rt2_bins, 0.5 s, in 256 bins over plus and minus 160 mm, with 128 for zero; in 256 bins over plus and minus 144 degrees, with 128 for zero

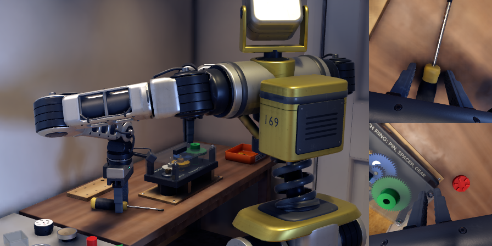R 511 -65 126, 0 0 -100, 99 -12 0, 13. L 364 243 17, 0 -1 -100, -77 64 0, 50. Base. Camera -969 861 600, 83 -51 -24, -52 -85 0

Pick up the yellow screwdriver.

0 128 128 128 128 128 128 225 128 128 127 128 128 128 254 128 128 128
